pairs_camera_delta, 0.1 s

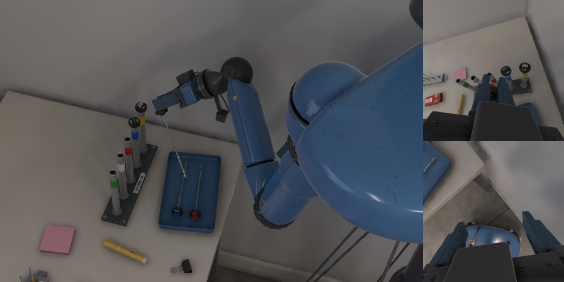R 223 9 1888, -29 40 87, 69 -54 48, 94. L -124 -95 1730, -81 27 51, 40 -38 83, 15. Camera 1604, 5 -63 -78

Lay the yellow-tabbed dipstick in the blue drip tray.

R: position x=+0 y=+0 z=+0 | L: position x=+12 y=+19 z=+47 rotation rx=-14.1 ry=+14.4 rz=+1.0 grip=-15
